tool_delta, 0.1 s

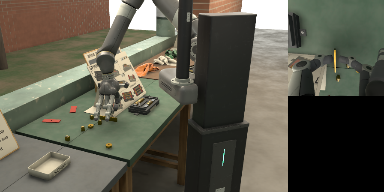R -152 605 1396, 12 99 -5, -37 -1 -93, 14, tips 0 -20 158, 30 125 157, 0 18 160, -30 125 157. Base. Camera 1462, 0 35 94, 100 0 0

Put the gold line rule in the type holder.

R493499510501499494499t500499500i500500499m500500500r500500500 B500500500
